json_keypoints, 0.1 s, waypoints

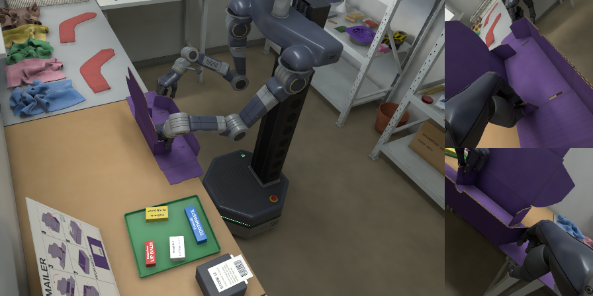R 439 -169 33, 24 20 -95, 92 25 29, 25, tips 15 19 124, 15 74 125, 6 43 74, -10 40 66, -21 39 60. L 542 110 48, 6 0 -100, -9 100 -1, 0, tips 13 -36 124, 17 -46 124, 6 -45 63, -10 -43 56, -22 -42 51. Base. Camera 884 1058 1087, -38 -59 -72, -89 45 10
{"right": {"points": [409.7, -192.6, 147.3, 418.3, -174.8, 26.9, 459.7, -163.3, 39.8], "thumb": [14.7, 18.9, 124.1], "index": [14.9, 74.3, 125.5], "middle": [6.3, 43.3, 74.2], "ring": [-9.8, 40.2, 66.4], "little": [-21.2, 39.1, 59.8]}, "left": {"points": [535.1, 110.0, 168.2, 541.4, 119.6, 48.3, 543.2, 99.7, 48.5], "thumb": [12.6, -35.8, 123.7], "index": [17.5, -46.2, 123.9], "middle": [6.4, -44.7, 62.9], "ring": [-10.1, -43.1, 55.9], "little": [-21.8, -41.6, 51.2]}, "base": [0.0, 0.0, 0.000]}

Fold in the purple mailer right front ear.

{"right": {"points": [433.3, -148.9, 175.0, 431.0, -131.9, 55.2, 461.5, -126.2, 59.6], "thumb": [14.6, 29.4, 124.1], "index": [14.9, 66.3, 125.4], "middle": [6.3, 43.4, 75.0], "ring": [-9.9, 40.9, 65.9], "little": [-21.0, 39.1, 59.9]}, "left": {"points": [538.3, 111.0, 151.3, 541.6, 121.1, 31.4, 543.3, 101.2, 31.4], "thumb": [18.9, -66.8, 109.6], "index": [24.4, -16.5, 105.4], "middle": [6.4, -44.7, 62.8], "ring": [-10.3, -43.3, 55.6], "little": [-21.2, -40.7, 52.1]}, "base": [-0.4, 0.1, 0.000]}
